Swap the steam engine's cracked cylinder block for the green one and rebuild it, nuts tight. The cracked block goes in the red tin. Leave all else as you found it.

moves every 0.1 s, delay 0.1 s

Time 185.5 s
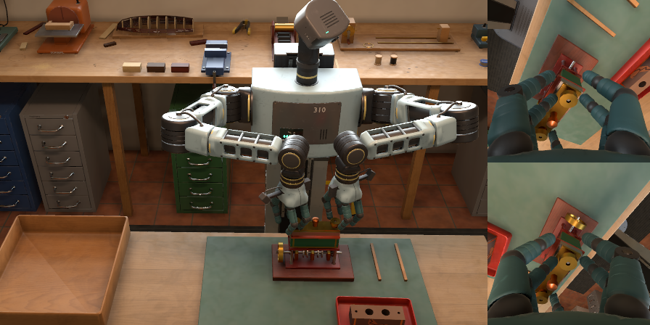C535 R531744526500600500433500574030t518477632i519523631m481522631r481478631e460692554 L564744532500600500568500426031t519523631i519476631m481478631r481522631e636683557

R504499499500468500500t500502499i500496499m500496499r500504499 L495499504500468500500t500492500i500509500m500502500r500498500
R497499503499516500500t500510493i500481490m500478489r500522489e497496502 L502499500500516500500t500495497i500510496m500514494r500486494
R492500506499553500500t500522485i500465475m500460472r500540472 L507500496500553500500t500485490i500526484m500533481r500467480
R492499508500566500500t500532475i500456457m500450452r500551452 L508500494500566500500t500475482i500538469m500546465r500454464
R494499507500552500500t500524481i500466466m500451452r500551452 L506499495500551500500t500473478i500538462m500551451r500449450
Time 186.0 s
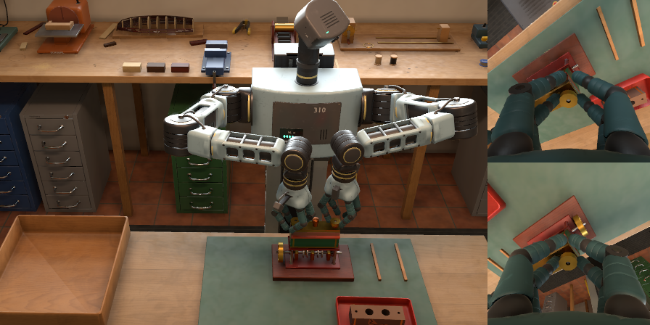C535 R531744526500600499430500571000t518493626i519503625m481516631r481482631e460692555 L564744532500600500570500429000t519507627i519496626m481482631r481517631e637684556

R496498505500528500500t500519486i500473475m500455461r500547461 L503499498500528500500t500479484i500530472m500549457r500452457
Rt500513491i500479483m500460470r500542470 Lt500484489i500524480m500544466r500456466
Rt500508495i500487490m500466479r500536478 Lt500490494i500517487m500538475r500462475
Rt500502499i500495496m500474486r500528485 Lt500495497i500509493m500531482r500469482
Rt500497501i500503500m500482491r500520491 Lt500501500i500500499m500523489r500477489
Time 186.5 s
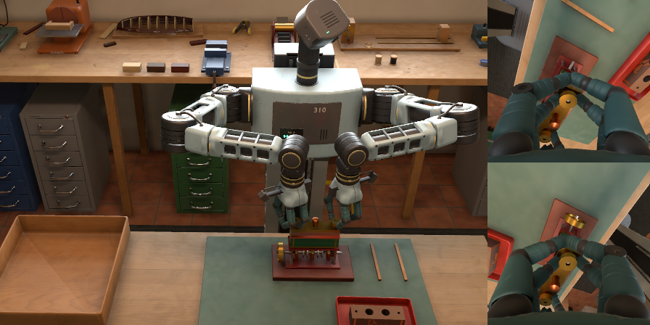C535 R530744528500600499459500591000t518492625i519503623m481516631r481482631e459691555 L565744531500600500542500409000t519508626i519497624m481482631r481517631e637686556

R499498501500500500500t500490504i500512504m500492496r500510496 L500498502500501500500t500507502i500491502m500514494r500486494
R498498503500514500500t500486505i500518506m500499499r500502499 L500498500500514500500t500513505i500482506m500504499r500497499
R497499506500532500500t500501500i500501500m500482492r500519492 L501499496499532500500t500510504i500486505m500507498r500494498
R498499509500547500500t500522488i500472481m500460474r500541473 L501499494499547500500t500488494i500516490m500533482r500468482
R499499510500553500500t500536473i500455456m500449450r500553449e498491503 L500499493499554500500t500468479i500541466m500549459r500451459e497506497
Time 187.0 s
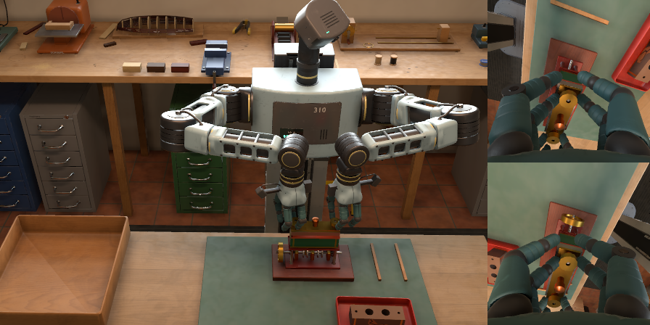C535 R530744529499600499481500598012t518485628i519512627m481517630r481481631e458691555 L565744530499600500519500402019t519519630i519483629m481481631r481518631e637686556

R499498508500542500500t500527479i500464464r500552449 L500499494500543500500t500465474i500544457m500553447r500447447e498503498
R499498505500524500500t500520485i500472475m500452456r500550455 Lt500477482i500531470m500552448r500448448
Rt501516490i500479484m500456464r500546464 Lt500482488i500524480m500548458r500452458
Rt501510494i500485490m500461473r500540472 L500498501499502500500t500487492i500518487m500544467r500456467
Rt500505497i500492495m500468480r500534480 Lt500492495i500511492m500538475r500462475
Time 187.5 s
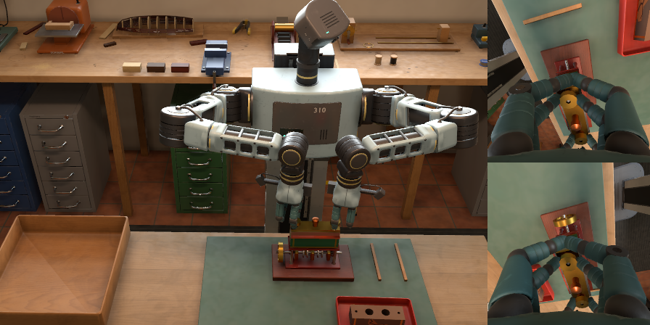C535 R530744531499600500527501596000t519493624i519502621m481516630r481482630e458688556 L565744527499600500474500403000t519507624i519498621m481483631r481517631e637688555

Rt500499500i500499500m500475487r500526487 Lt500498499i500504498m500531483r500469483
R499499502500500499500t500494503i500508504m500484493r500518493 Lt500503502i500496502m500523489r500477489
Rt500488505i500517507m500493497r500508497 L500499501t500509504i500488505m500514494r500486494
Rt500487505i500520507m500499499r500502499 Lt500514506i500480508m500504499r500496499
Rt500492503i500514505 Lt500511504i500483507m500504499r500496499
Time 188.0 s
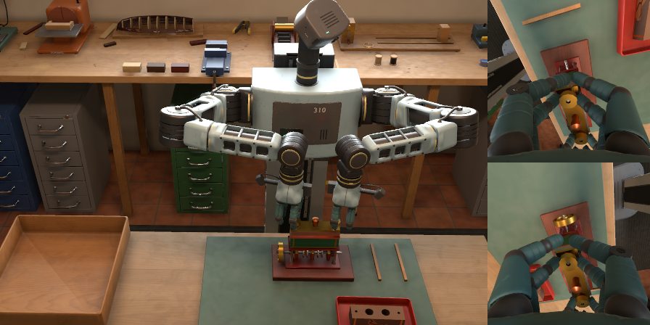C535 R530744531500600500527500596018t519481629i519515627m481518630r481480631e458688557 L565744527499600500473500404012t519516629i519488625m481481631r481518631e637688555

R499499501i500506503 Lt500505502i500490504
R500499502500507500500t500514495i500482493m500479491r500523490 Li500497502r500496499
R501499505500525500500t500530484i500459474m500458472r500544471 Lt500501500i500499501m500502499r500499499
R503499508500542500500t500538473i500452453m500449450r500552449 Lt500503501i500497502m500498500r500503500
R505499508500553500500t500525481i500466467r500551450 L500500502t500504501i500496501m500496500r500505500
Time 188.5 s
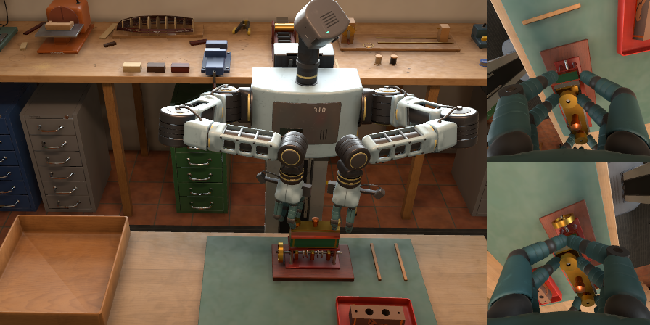C535 R530744532500600500550500586000t519493624i519502621m481516630r481482630e458687557 L565744527499600500473500404028t519522631i519478630m481479631r481520631e637688555

R505499507500549500500t500520486i500473476m500452457r500549456 Lt500502501i500497501
R503499505500532500500t500515490i500480484m500456466r500545465 Lt500501500
Rt500510494i500486490m500462474r500540473 L499499501
Rt500504498i500493496m500468482r500533482 Lt500499500
Rt500499501i500501500m500476488r500525488 Li500501500
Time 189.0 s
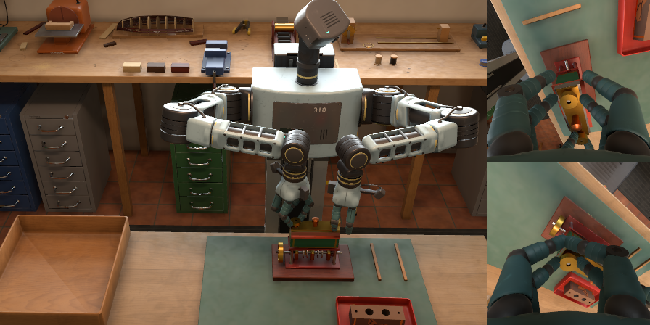C535 R532744533499600500583500556000t519492624i519502621m481517630r481482630e459685557 L565744527499600500473500404033t519524631i519475631m481476631r481524631e637688555

Rt500493504i500509504m500485494r500516494 Lt500499500
Rt500488505i500517507m500494498r500507498
Rt500491504i500513506m500493498
Rt500513493i500484491m500468482r500533482
Rt500531479i500460467m500452460r500549459
Rt500533475i500458459m500449450r500552449
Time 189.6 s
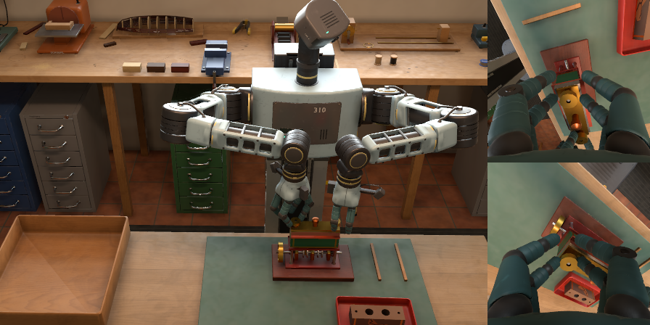C535 R532744533499600500583500556000t519490625i519506623m481517630r481482630e459686557 L565744527499600500473500404032t519524631i519476631m481476631r481524631e637688555

Rt500522484i500471472m500450452r500550452 L499499502
Rt499517489i500478481m500454461r500547461
Rt499512493i500484488m500458470r500542469
Rt500506497i500491494m500464478r500536478
Rt500502499i500496498m500469483r500531483
Rt500498501i500501500m500475487r500526487 L500500501
Rt500489505i500514506m500489496r500511496
Rt500481507i500525509m500503500r500497500
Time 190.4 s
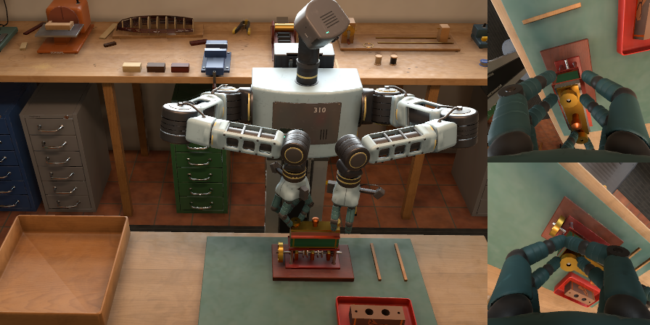C535 R532744533499600500583500556000t519490625i519503621m481517630r481482630e459686557 L565744528499600500473500404032t519524631i519476631m481476631r481524631e637688555

Rt500483506i500524509m500506501r500494501
Rt500490503i500515505m500506501r500494501
R500499501t500498500i500506502m500505501
R500495501t500501500i500501501m500502501r500498500 L500495501
R500490501t500502500i500499501r500500499 L500489501
